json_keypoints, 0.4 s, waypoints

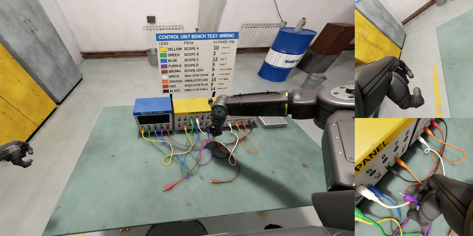R 512 -192 87, 7 57 -82, 0 -82 -58, 0, tips 13 30 89, 16 47 91, 6 38 53, -9 35 47, -18 35 43. L 380 490 187, 3 -4 -100, -87 -50 0, 14, tips 14 -21 91, 14 -58 91, 5 -36 62, -9 -34 56, -18 -33 50. Base. Head -5 46. Camera 133 -6 605, 69 -6 -72, -9 -100 0
{"right": {"points": [503.7, -260.8, 185.0, 511.7, -183.6, 92.9, 511.7, -200.0, 81.4], "thumb": [13.3, 29.6, 89.2], "index": [15.7, 46.8, 91.5], "middle": [5.6, 37.6, 53.1], "ring": [-8.8, 35.0, 46.9], "little": [-18.3, 35.1, 42.6]}, "left": {"points": [376.2, 494.7, 307.2, 365.1, 481.2, 187.3, 394.2, 497.9, 187.4], "thumb": [14.2, -21.2, 90.5], "index": [14.1, -58.2, 91.1], "middle": [5.1, -36.5, 62.1], "ring": [-8.6, -33.5, 55.7], "little": [-18.1, -33.0, 50.1]}, "base": [0.0, 0.0, 0.000], "head": [-0.088, 0.804]}

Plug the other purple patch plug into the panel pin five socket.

{"right": {"points": [541.7, -255.9, 183.5, 549.3, -179.5, 90.7, 547.2, -196.3, 79.0], "thumb": [18.2, 49.6, 77.2], "index": [20.7, 25.8, 73.5], "middle": [5.5, 37.6, 53.0], "ring": [-9.0, 35.2, 46.7], "little": [-17.9, 35.1, 42.5]}, "left": {"points": [376.1, 494.7, 307.3, 365.1, 481.1, 187.4, 394.2, 497.8, 187.5], "thumb": [14.3, -21.3, 90.5], "middle": [5.2, -36.5, 62.2], "ring": [-8.7, -33.4, 55.6], "little": [-17.7, -33.1, 49.9]}, "base": [0.0, 0.1, 0.000], "head": [-0.085, 0.804]}
